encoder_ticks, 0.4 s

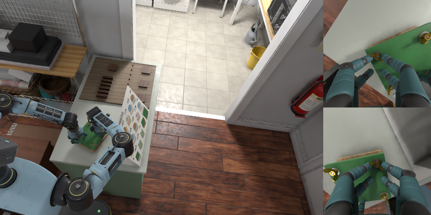R joints 76 22 -102 77 -99 71 -6, 503 -84 895, 0 1 -100, -44 -90 0, 17, tips 18 -16 131, 19 17 131, -19 15 131, -19 -15 131. L joints 93 10 -125 89 -87 56 39, 431 24 896, 0 0 -100, 79 -62 0, 16, tips 19 16 131, 19 -16 131, -19 -16 131, -19 15 131. Torso joints 804. Base. Camera -43 -489 2142, 56 5 -83, 22 -97 9
2910,2296,892,2922,917,2850,1979,17,18,-16,131,19,17,131,-19,15,131,-19,-15,131,3101,2166,626,3066,1061,2682,2492,16,19,16,131,19,-16,131,-19,-16,131,-19,15,131,804,0,0,2048

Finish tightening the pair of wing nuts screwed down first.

2905,2289,898,2912,914,2853,2082,3,19,-16,131,19,14,131,-19,16,131,-19,-16,131,3102,2166,626,3067,1061,2682,2491,15,19,16,131,19,-15,132,-19,-15,131,-19,15,131,804,0,0,2048
